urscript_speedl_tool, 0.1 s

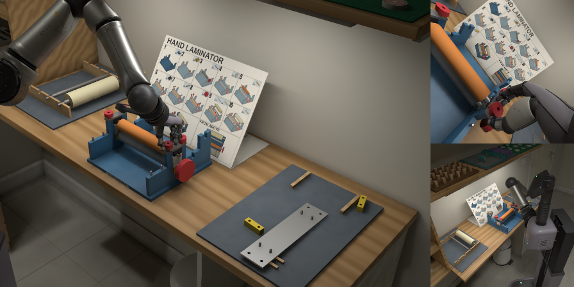R -106 775 1208, 0 100 -1, 62 0 79, 30, tips 12 17 105, 21 60 106, 5 60 105, -8 36 47. Base. Camera 1779, 1 54 84, 100 -2 0

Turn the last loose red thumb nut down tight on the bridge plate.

speedl(in_tool([-0.001, 0.005, -0.006, -0.03, 0.02, -1.99]), a=5)
rq_move(160)
set_thumb([0.000, 0.000, 0.000])
set_index([0.000, 0.000, 0.000])
set_middle([0.000, 0.000, 0.000])
set_ring([0.000, 0.000, 0.000])
set_base([0.000, 0.000, 0.00])
